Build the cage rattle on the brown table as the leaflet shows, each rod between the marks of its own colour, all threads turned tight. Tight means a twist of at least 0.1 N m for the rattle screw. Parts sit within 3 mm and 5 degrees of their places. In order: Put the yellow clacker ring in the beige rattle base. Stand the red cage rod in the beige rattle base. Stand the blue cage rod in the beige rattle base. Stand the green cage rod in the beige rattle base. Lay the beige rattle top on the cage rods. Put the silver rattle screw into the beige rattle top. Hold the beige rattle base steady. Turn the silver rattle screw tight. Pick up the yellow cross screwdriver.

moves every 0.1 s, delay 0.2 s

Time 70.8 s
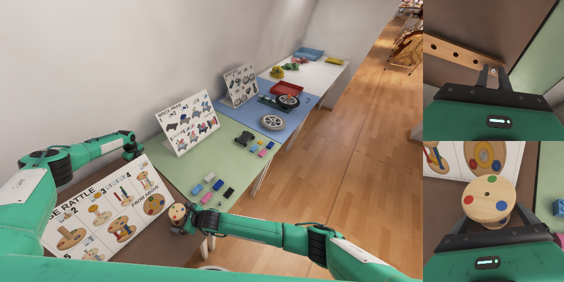C545 R466699319426561528536500593103e591643277 L395695396499600500549500587018e388594314

R501499499500500500460
R501499499501500500490
R501499499501500500490
R501499499500500500490
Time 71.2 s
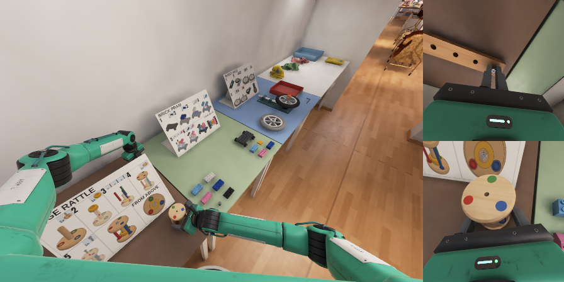C545 R466699319426561529536500593075e591643277 L395695396499600501549500587010e387594314

hold
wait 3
L501487499
L501475499
L500465498
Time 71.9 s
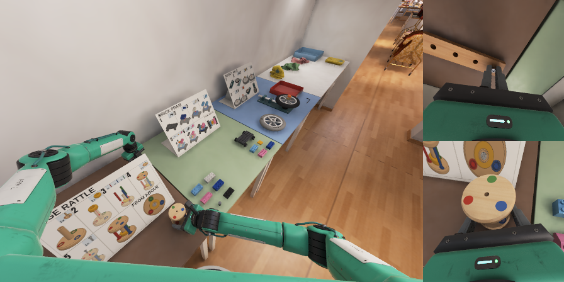C545 R466699318426561528536500593075e591643277 L395694396499600501549500587010e386593313

R500499499 L500461498
L501454499e487476499
L502450498499500500500
L502446498
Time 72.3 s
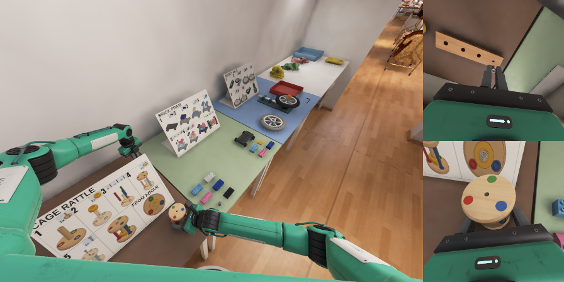C545 R466699319427562529536500593075e591643277 L395678396499600501549500587010e379584311

L502445497
L503445496
L505445495e490475494
L507446493e491475494
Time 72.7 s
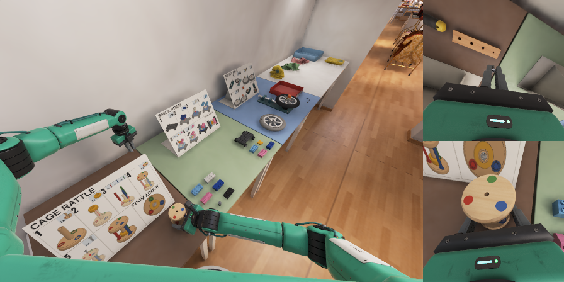C545 R466699319426561529536500593075e591643277 L395658395499600501548500587010e372573307

L510447489e492479495
L515451484e491483491
L520455479e491483491
L525463472500500500500
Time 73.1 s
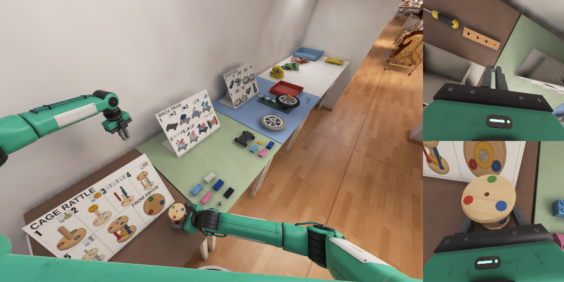C545 R466699319426561529536500593075e591643277 L399634392499600501548500588010e367563303

L531473466
L535483462
L537492460
L538500460
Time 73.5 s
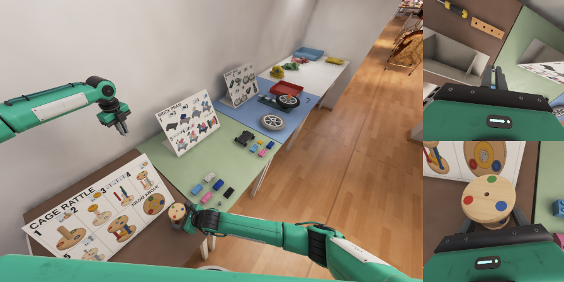C545 R466698319427562529536500593075e591643278 L412620377499600501548500588010e362558297

L538505459
L537509460
L538512460e502502503
L537515460
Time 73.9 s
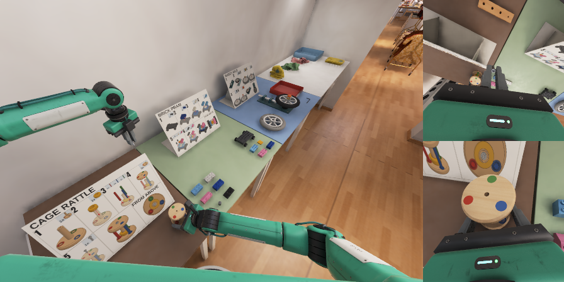C545 R466698319426562528536500593075e591643278 L427621360499600501548500588010e360559295

L536516461
L536518462
L535520463
L534523463500500500500
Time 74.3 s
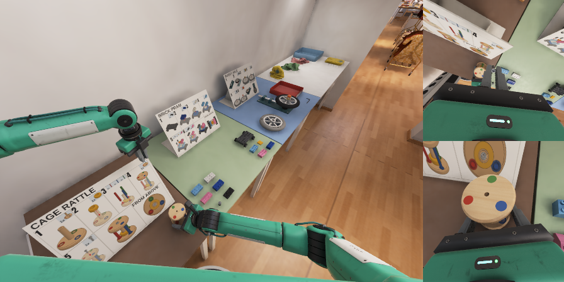C545 R466699319426561529536500593075e591643278 L441628346499600501548500588010e362562298

L532524465
L531528466e518515518
L529533468
L525537473
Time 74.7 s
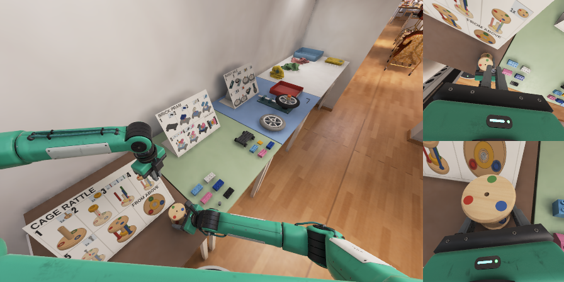C545 R466699319427562529536500593075e591643278 L455639330499600501548499588010e368568304

L520543478
L513547485
L507547492
L503542496e508520501
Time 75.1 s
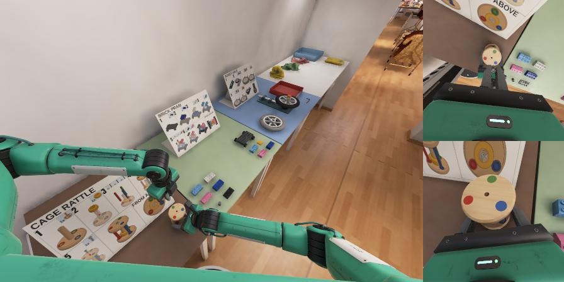C545 R465699319426562528536500593075e591643278 L465659319499600501548500587010e375580309

L501531498e506513501
L501516499
R501499499
hold
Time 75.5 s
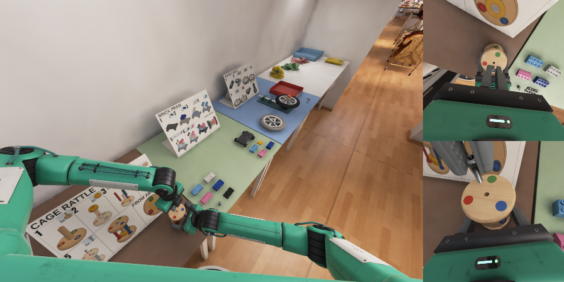C545 R466699319426562528536500593075e591643278 L465673318500600500548500587010e378587309

hold
L501502500501500500500
L501505500
L501507499
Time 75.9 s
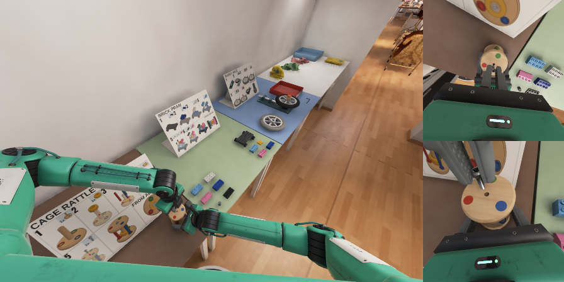C545 R466699319426561529536500593075e591643278 L465674319500600501549499587010e378587309

L501508500
L501508500
L501508499
L501507498
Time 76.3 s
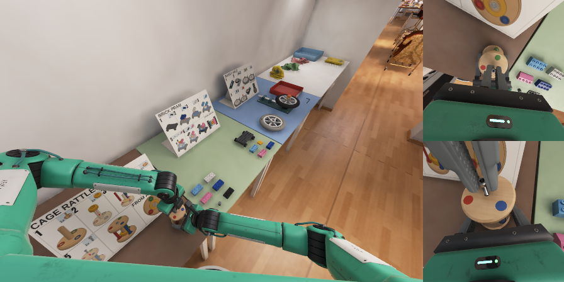C545 R466699319426561529536500593075e591643278 L465678319500600502549499587010e379589309

L501506498
L501503499
hold
hold
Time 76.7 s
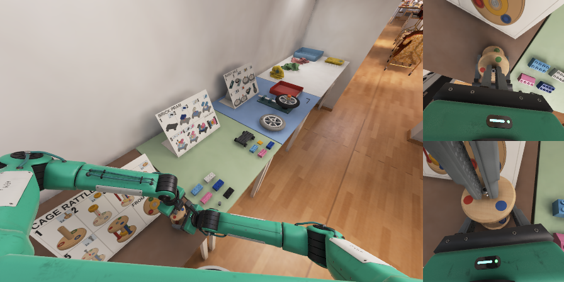C545 R466699319426561528536500593075e591643278 L465680319500600501549499587010e379590309

L501500499501522500500
L501500499501544500500
L501500499500552501500e507483513
L501500499500553501500
L501500499501553501500
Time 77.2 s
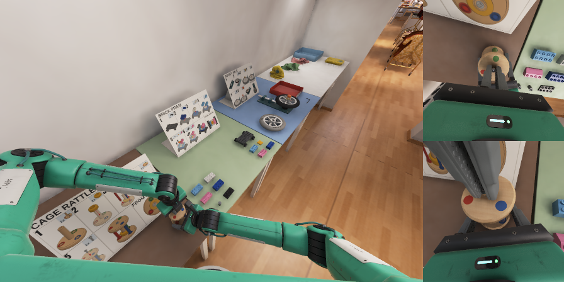C545 R466699319426562528536500593075e591643278 L466680319500600502585499552010e381586312

L501500499501553501500e511481514
L501500499500552501500
L502500499500552501500
L501500499500552501500e509490508
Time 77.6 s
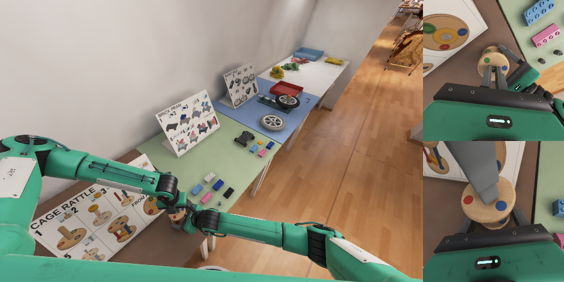C545 R466699319426562528536500593075e591643278 L465680319500600502599500485010e385578318

L501500499500553501500e505494505
L501500499501553500500
L501500499501549500500
L501500499501531501500
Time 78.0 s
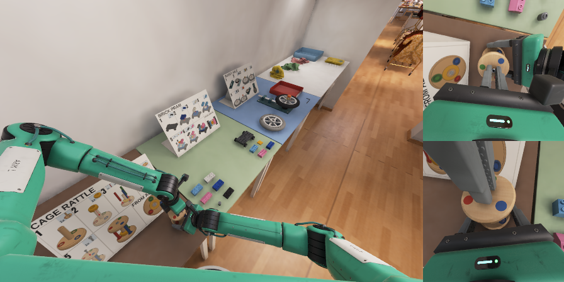C545 R466699319427562528536500593075e591643278 L465680319500600502559501419010e388573321

hold
L501500499500501500500
hold
hold
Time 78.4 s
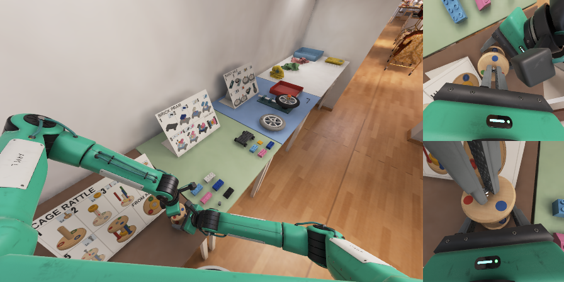C545 R465699319426561529536500593075e591643278 L465680319500600502525502403010e390570323

L501499499500499500510
L501497499500496500508
L501497499500477500500
L500498499500457499500
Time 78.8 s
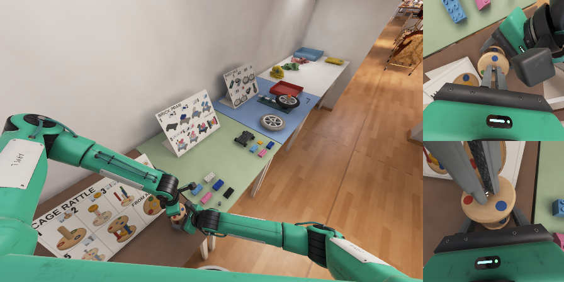C545 R466699319427562528536500593075e591643278 L465679319500600502527502404018e390570322

L500499499500449499500
L500499499500447500500
L500499499500446500500
L500499500500446499500
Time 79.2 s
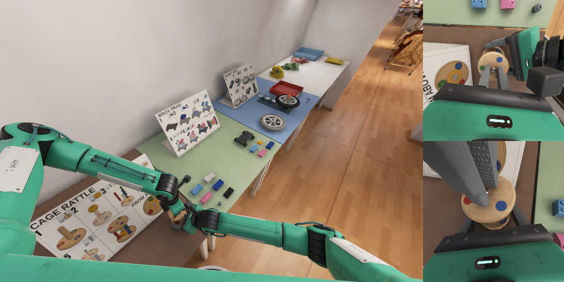C545 R466699319427562529536500593075e591643278 L466679319501600502577501436018e385578318

L501499499500447499500e493515490
L500500499500446499500
L500500500500446500500
L500499499500447500500
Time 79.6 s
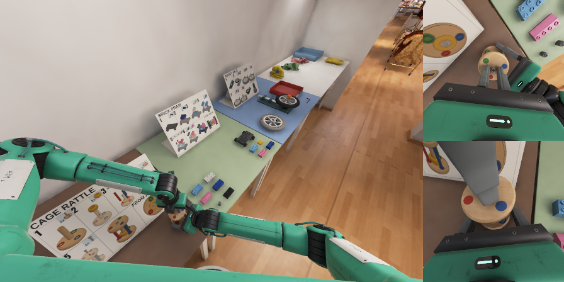C545 R466699319427562529536500593075e591643278 L465679319501600502598499522018e381585312

L501499499500447499500
L501499499500446499500
L500499499500446500500e497513491
L500500499500446500500
